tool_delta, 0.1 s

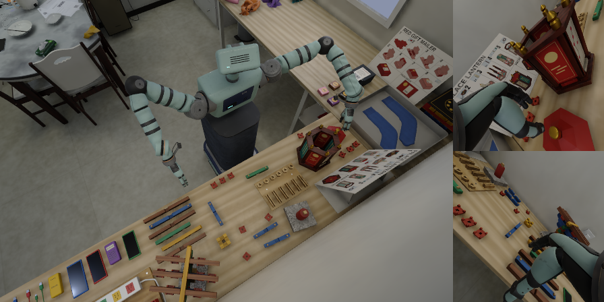R -278 1097 403, 0 100 0, 50 0 -86, 81, tips 13 -10 103, 18 89 104, 3 90 105. L 612 1128 712, -1 100 0, 1 0 100, 40, tips 13 -13 104, 18 -66 106, 3 -66 105. Base. Camera 2052, -4 90 44, 100 4 0

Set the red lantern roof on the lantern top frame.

R500500500 L491514532500500499499t500500500i500501500m500500500 B500500500
